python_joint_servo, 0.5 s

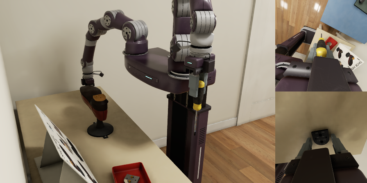R joints 77 75 26 57 0 24 -71, 156 -614 22, 0 2 -100, -12 -99 -2, 68. L joints 60 -14 23 125 0 45 38, 179 395 420, 0 0 -100, 99 14 0, 29. Torso joints 840. Base. Camera 798 1022 795, -48 -78 -40, -85 53 -1
right.servo_j([1.350, 1.302, 0.451, 0.993, 0.005, 0.412, -1.236])
right.gripper.move(0.068)
left.servo_j([1.049, -0.245, 0.410, 2.182, -0.002, 0.794, 0.665])
left.gripper.move(0.029)
torso.move(0.840)
base.move(0.000, 0.000, 0.000)

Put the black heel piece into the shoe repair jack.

right.servo_j([1.350, 1.320, 0.448, 0.980, 0.001, 0.407, -1.232])
left.servo_j([1.048, -0.246, 0.410, 2.182, -0.003, 0.794, 0.667])
left.gripper.move(0.000)
